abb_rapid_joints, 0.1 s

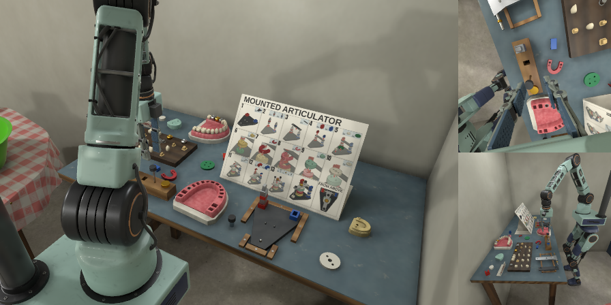R joints -20 31 18 103 -13 48 -46, 435 265 993, 0 -1 -100, 100 0 0, 40. Torso joints 417. Base. Camera -239 -367 1586, 73 39 -56, 47 -88 1
MoveAbsJ [-19.7,30.8,17.8,103.4,-12.8,48.5,-46.5], vmax, fine, tool0;
g_MoveTo 40.0;
Set_torso [416.6];
Set_base [0.0,0.0,0.0];

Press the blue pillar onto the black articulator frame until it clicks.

MoveAbsJ [-25.3,33.7,17.8,99.7,-13.7,48.7,-40.8], vmax, fine, tool0;
